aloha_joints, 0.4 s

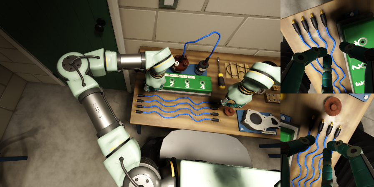R joints 100 37 -99 127 -116 106 64, 372 -158 145, -5 -8 -100, -99 15 4, 18, tips 0 -34 146, 7 4 146, -8 4 147. L joints 100 45 -100 123 -121 106 57, 414 206 143, 1 7 -100, 97 23 2, 18, tips 0 34 147, 8 -4 147, -7 -4 146. Torso joints 392. Base. Camera 111 225 796, 38 5 -93, 11 -99 -1
[1.740, 0.777, -1.741, 2.143, -2.112, 1.855, 0.997, 0.13, 0.000, 0.034, 0.147, 0.008, -0.004, 0.147, -0.007, -0.004, 0.146, 1.741, 0.653, -1.730, 2.219, -2.032, 1.848, 1.111, 0.12, 0.000, -0.034, 0.146, 0.007, 0.004, 0.146, -0.008, 0.004, 0.147, 0.392, 0.000, 0.000, 0.000]

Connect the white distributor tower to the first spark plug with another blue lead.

[1.811, 0.657, -1.938, 2.262, -2.191, 2.051, 0.974, 0.12, 0.000, 0.034, 0.146, 0.007, -0.004, 0.146, -0.007, -0.004, 0.146, 1.781, 0.426, -1.883, 2.235, -2.069, 2.019, 1.138, 0.12, 0.000, -0.034, 0.146, 0.007, 0.004, 0.146, -0.007, 0.004, 0.146, 0.392, 0.000, 0.000, 0.000]
